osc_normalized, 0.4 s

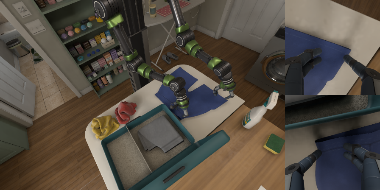R 605 -142 41, -1 0 -100, -98 21 1, 50, tips 0 -34 145, 12 33 147, -12 33 147. L 704 162 41, -1 0 -100, 98 21 -1, 50, tips 0 34 145, 12 -33 147, -12 -33 147. Base. Camera 872 -537 895, -53 27 -81, 60 79 -13

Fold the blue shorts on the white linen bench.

[0.000, -0.003, -0.040, -0.007, -0.008, 0.000, 0.20, 0.000, 0.000, 0.000, 0.000, 0.000, 0.000, 0.000, 0.000, 0.000, 0.010, -0.009, -0.043, -0.007, -0.007, -0.001, 0.20, 0.000, 0.000, 0.000, 0.000, 0.000, 0.000, 0.000, 0.000, 0.000, 0.000, 0.000, 0.000]
